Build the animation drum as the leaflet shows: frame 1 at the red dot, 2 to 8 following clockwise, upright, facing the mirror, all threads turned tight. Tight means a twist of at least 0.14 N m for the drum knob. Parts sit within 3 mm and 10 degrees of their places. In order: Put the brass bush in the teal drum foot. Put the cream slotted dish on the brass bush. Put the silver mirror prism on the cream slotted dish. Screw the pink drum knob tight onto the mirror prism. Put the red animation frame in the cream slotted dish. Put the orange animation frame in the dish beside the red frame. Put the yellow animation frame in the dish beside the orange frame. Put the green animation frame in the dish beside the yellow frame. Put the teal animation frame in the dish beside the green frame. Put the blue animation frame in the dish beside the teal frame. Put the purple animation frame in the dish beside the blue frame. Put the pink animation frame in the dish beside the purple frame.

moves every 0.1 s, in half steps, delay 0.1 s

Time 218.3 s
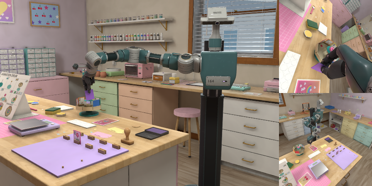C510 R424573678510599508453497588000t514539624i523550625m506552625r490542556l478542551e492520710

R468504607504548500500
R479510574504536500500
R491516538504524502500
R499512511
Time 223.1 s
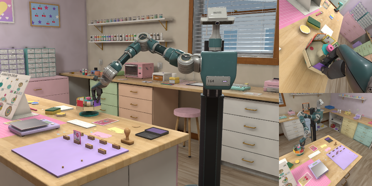C510 R431595708496600506424493565000t515539624i523550625m506552625r490543556l478542551e511499730

hold
hold
hold
hold
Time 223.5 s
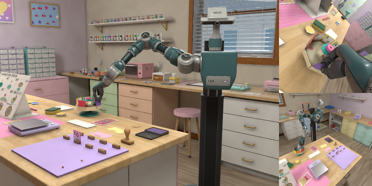C510 R434594711495600505414493551000t515539624i523550625m506552625r490543556l478542551e514497733

hold
hold
R500498496
hold
R501500498
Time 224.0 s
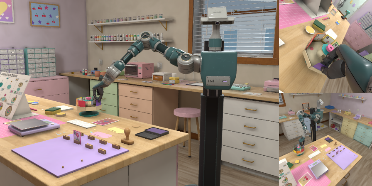C510 R433594711495600504414493551000t515539624i523550625m506552625r490543556l478542551e514497733

hold
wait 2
R501498498t501507498i499496499m500497499
Rt500499500i500499500m500499500
Ri500501500m500501500
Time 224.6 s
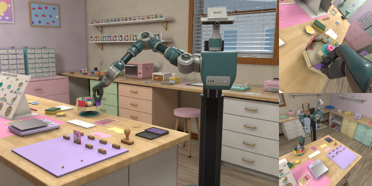C510 R433594711495600505414493551000t515539624i523550625m507552625r490543556l478542551e514497733

R503498499t500499500i500502500m500502500
Rt500499500i501506501m500503500
Rt500498500i500503500m500503500
Rt501492500i501515500m500509500r500498503l500499503
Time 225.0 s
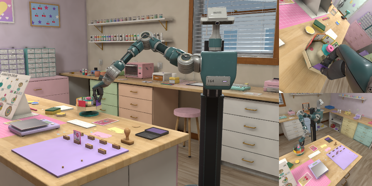C510 R433594711495600505414493551001t514536624i523550625m507553625r490543556l478542551e514497733

R501494498t501488500i500518500m500512500r500497504
R501476498t501491500i500515500r500498507l501498506
R502456496t500497500i500508499l501499504
R503430488500498500500r500499503
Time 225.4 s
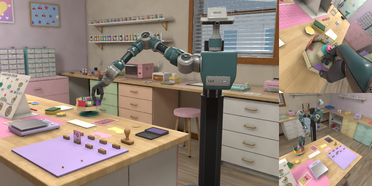C510 R433593711495600504414493551025t515526624i523566626m507565625r490540560l478540554e515497733

R503418470500494500500i500500499r500500502l500500502
R501434432500482500500r500500502l500499502
R499466392501468498500r500500502l500500502
R497490369501462498500r500500502
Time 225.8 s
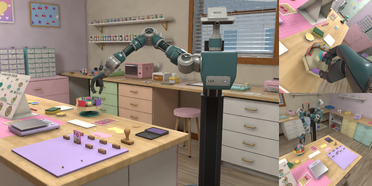C510 R433578704494600504412493546026t515526624i523567625m507567625r490540564l478539558e519491733

R496496366499462497500l501500501
R498498367499464497500
R498498367498464499500
R498500367500464500500
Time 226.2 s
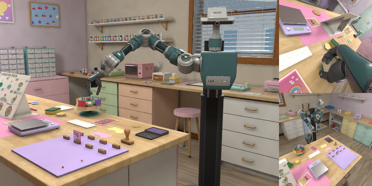C510 R432577677496600503402495521026t515526624i523567625m507567625r490540566l479539559e511494727

R498500367501462498500
R498500367499462497500
R498498367498464499500
R499498369498464499500
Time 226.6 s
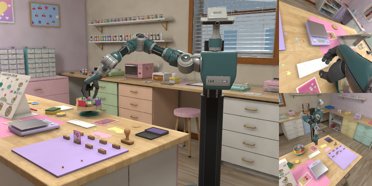C510 R431577649497600502400497494026t515526624i523567625m507567625r490540566l479539559e501502717

R499498369498464499500
R497498369498464499500
R497498369500464500500
R496498370500464500500
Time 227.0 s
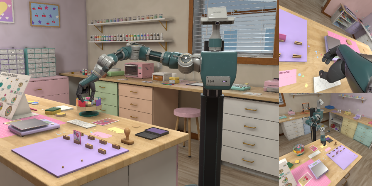C510 R431577622498600501405498469026t515526624i523567625m507567625r490540566l479539559e491517705

R498498371498464499500
R498500371498464499500e495610372
R498502371498462499500
R498510371500462500500
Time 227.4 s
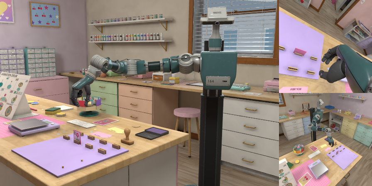C510 R430577595500600500416500445026t515526624i523567625m507567625r490540566l479539559e487542682

R499530383500464500500
R502564419499476502500
R500588462
R498584495
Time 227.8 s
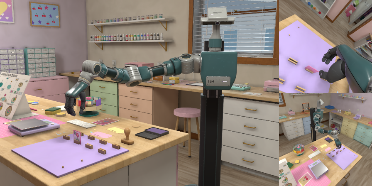C510 R430582572502600501431501428026t515526624i523567625m507567625r490540566l479539559e492550656

R499562502
R503532503
R504510502
hold
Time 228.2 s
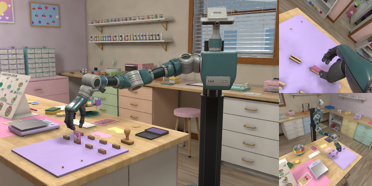C510 R429598569501600500432501427026t515526624i523567625m507567625r490540566l479539559e494555655

hold
R503498503
hold
R503502503t500505500i500496500m500495500
R504510506500498500500
R506518507t500505500
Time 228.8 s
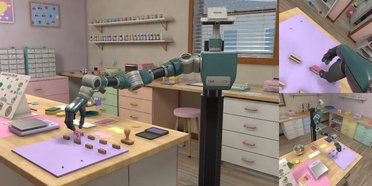C510 R429598570500600500432500427025t515527624i523567625m507566625r490540566l479539559e494555655

R504522506t500504500i500496500m500495500
R505520503t500504500i500496500m500495500
R504516502t500504500i500496500m500495500
R504508502t500505500i500496500m500495500
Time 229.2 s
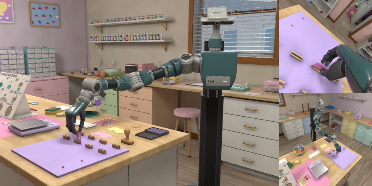C510 R429603570500600500433500426011t515534624i523561625m507559625r490540566l479539559e494557656

Rt500505500i500496500m500495500
Rt500505500i500496500m500495500
Rt500505500i500496500m500495500
Rt500502500i500496500m500499500
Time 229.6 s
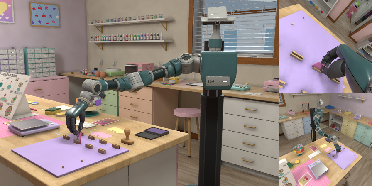C510 R429604570500600500433500426002t515538625i523557625m507554625r490540566l479539559e494557656

R504494502t500500499i500495500
R503480503t500505499i500499500m499497499
R503456503t501511497i499498499m499494498r500500499l500500499
R503426503t501517495i499497498m499492497r500500497l500500497
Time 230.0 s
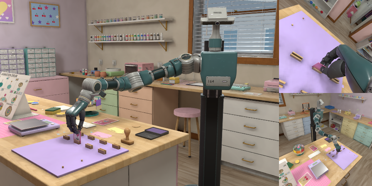C510 R429602570500600500433500426000t515539625i524553626m507553626r490540566l479539559e494557656

R504398502t501517494i499494497m499492496l501500497
R504386515500504500500i499492497m499491495r500500497e489456504
R502390538502514501500r500500497l501501497
R500416572502530501500i498493497
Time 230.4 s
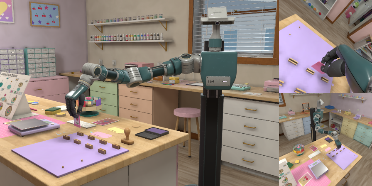C510 R429582572500600500431500427000t515541625i524554625m506552626r490540563l479539556e492550657

R497454602504546500500r500500497
R496484624504556500500r500501497l500500498
R496496633504560500500
R497500635506562501500r500501497l500500498
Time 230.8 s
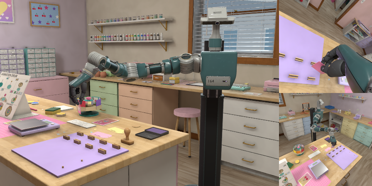C510 R428573593500600503411501454000t515541625i523554625m506552626r490540559l479540553e488545673

R497500635506562501500
R495500634504560500500
R494498636504560500500r500501499l500501499
R494498636507562499500e515434558
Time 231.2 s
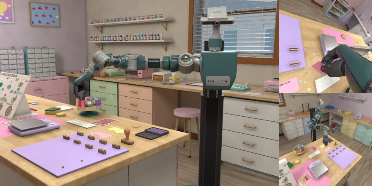C510 R426573621501600506400501496000t515541625i523554625m506552626r490541557l479540552e487532693

R494500636507562499500e518444548
R493500634504560500500r499501499l500501499e516454541
R494498636506560501500e518456537
R494498636506560501500
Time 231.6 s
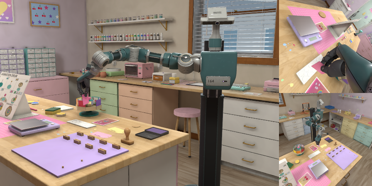C510 R425573649504600509408500539000t515541625i523554625m506552626r490542556l478541551e491518705

R494500636506562501500
R493500635506562501500
R493498635506560501500
R495500630504556500500
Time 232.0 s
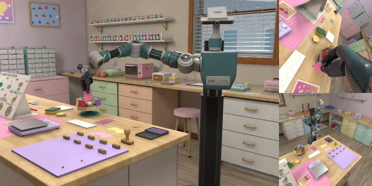C510 R423573677507599510433497574000t515541625i523554625m506552626r490542556l478542551e495511712

R496500624504550500500
R497506598504540500500
R499514559504528500500
R500516524503516499500
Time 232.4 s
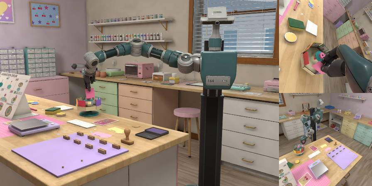C510 R422574699510599510459495591000t515541625i523554625m506552626r490542556l478542551e497508715

R502510505502508501500
R503502499502502501500
hold
R503498499
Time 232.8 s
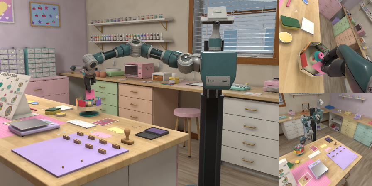C510 R422576702511599510466494594000t515541625i523554625m506552626r490542556l478542551e497509714

hold
hold
R504500502
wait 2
Rt500515494r500501500
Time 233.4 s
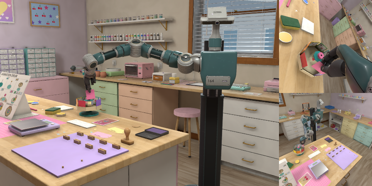C510 R422576702511599511466494594000t515541625i523554625m506552626r490543556l478542551e497509714

hold
R503500499
R503518499498494499500
R503538499498488499500
R501546498497484501500
R502542496497486501500
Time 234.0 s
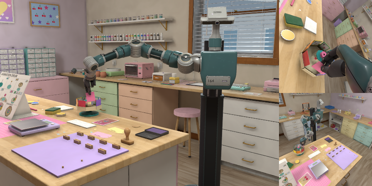C510 R422582702511599510461495592000t515541625i523554625m506552626r490543556l478542550e497510714

R503532497
R503526499
R503520499
R503516497
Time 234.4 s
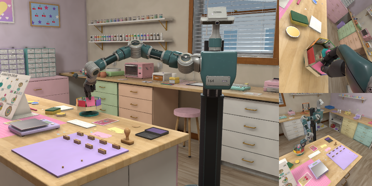C510 R421589701510599510456496590000t515541625i523554625m506552626r490543556l478542550e496511714

R504514495
R503512497
R500508500
R497502501500502500500
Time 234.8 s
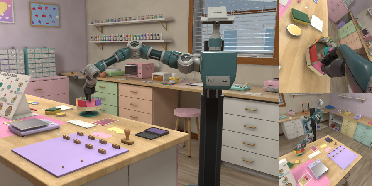C510 R422591701510599510456496590000t515541625i523554625m506552626r490543556l478542550e496512714

R496500498500504500500
R496500498499506502500
R501500498497504505500
R506500501498502510500
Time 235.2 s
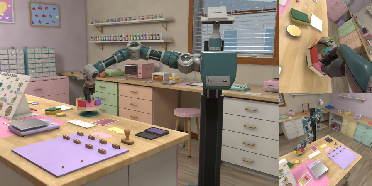C510 R420592701510599509459496591000t515541625i523554625m506552626r490543556l478542550e495513712

R512502503497500512500
R512504503496500514500
R510506502496500514500
R511506501495500511500
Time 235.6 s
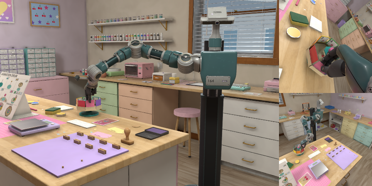C510 R422593701501600507460494591000t515541625i523554625m506552626r490543556l478542550e497511715

hold
R504500500499500502500
hold
hold
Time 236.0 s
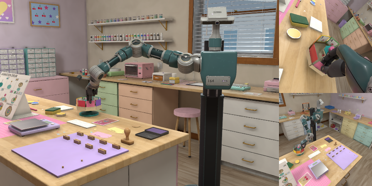C510 R422594701498600505460494591000t515541625i523554625m506552626r490543556l478542550e498509717

R503498499t499511496i499495498m500494497
Rt500504499i500498499m500498499
Rt500499500i500501500m500501500
Rt500499500i500501500
Rt500498500i500502500m500502500
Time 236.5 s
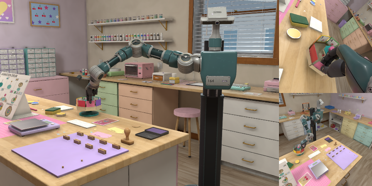C510 R422594701498600505460494591000t515540625i524554625m507552626r490543556l478542550e498509717

R503496499t500498500i500503500m500502500
Rt500494499i500506500m500507499r500499501l500499501
R502494501t500490499i500511500m500512499r500500503l501497503
R502478501t500486500i500515501m500516500r500499505l500499504
R504458502t500488500i500511500m500512500r500497505l500499503
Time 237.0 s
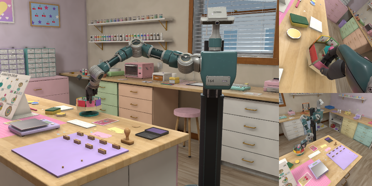C510 R422593701498600505460494591012t515534624i524561625m506560625r490542557l478541552e498509717

R517434506499506502500t500493500i500505500r500498505l501500506
R534420511497514501500r500499504
R562426522495524497500r500501503
R583444530493532497500r500500502
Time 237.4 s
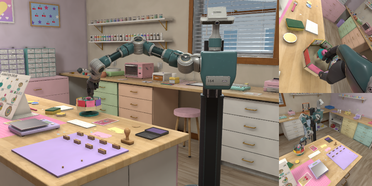C510 R425581702497600505464495593034t515523624i524571625m506572625r490540563l479539558e502504720

R578462527493530497500
R557476520495522497500r500499501
R531490510497512497500
hold
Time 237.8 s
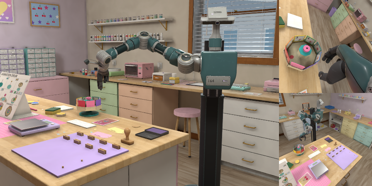C510 R440572708499600500483500598034t515522624i524571625m506572625r490540565l479539559e510497728

hold
hold
hold
hold
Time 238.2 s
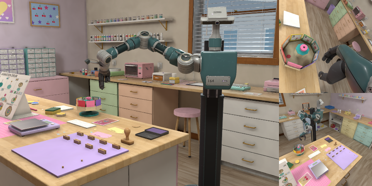C510 R441572708500600500485500599034t515522624i524571625m506572625r490540566l479539559e511497728

hold
hold
hold
hold
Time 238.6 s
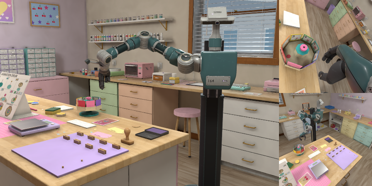C510 R441572708500600500485500599034t515522624i524571625m506572625r490540566l479539559e511497728

hold
hold
hold
hold
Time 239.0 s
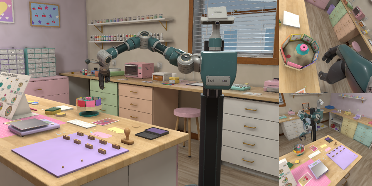C510 R441572708500600500485500599034t515522624i524571625m506572625r490540566l479539559e511497728

done
